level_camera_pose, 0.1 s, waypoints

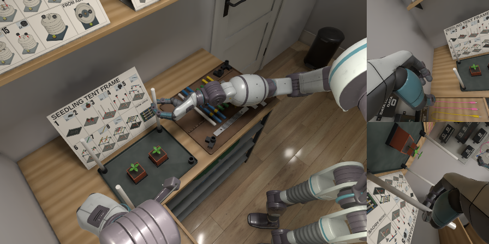R -124 787 632, -94 2 33, -33 3 -94, 9, tips 22 43 152, 32 73 154, 8 72 154. L -159 568 113, 0 100 0, 92 0 -40, 36, tips 21 -30 153, 34 -86 155, 9 -86 154. Base. Camera 1003, -1 82 57, 100 1 0
R469697408406502533467503406009t500500500i500500500m500500500 L460642278500600500592500460036t500500500i500500500m500500500 B500500500

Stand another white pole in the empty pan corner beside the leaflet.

R469697408406501533467502406000t505533486i498484494m499484492 L460642278500600500592500461035i500500499 B499500500
